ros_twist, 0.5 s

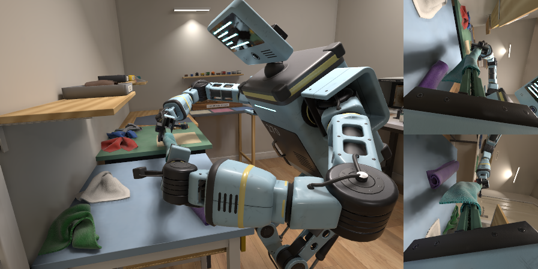R 538 -84 927, 0 99 -16, -34 15 93, 3. L 540 157 925, 0 -99 -12, -34 -12 93, 4. Base. Camera 571 801 1162, -18 -95 -25, -98 20 -5

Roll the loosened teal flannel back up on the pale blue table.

right_twist: {linear: {x: 0.088, y: 0.075, z: -0.026}, angular: {x: -0.15, y: 0.10, z: -0.02}}
right_gripper: {position: 0.000}
left_twist: {linear: {x: 0.088, y: 0.080, z: -0.026}, angular: {x: 0.01, y: 0.08, z: 0.01}}
left_gripper: {position: 0.004}
cmd_vel: {linear: {x: 0.000, y: 0.000}, angular: {z: 0.000}}
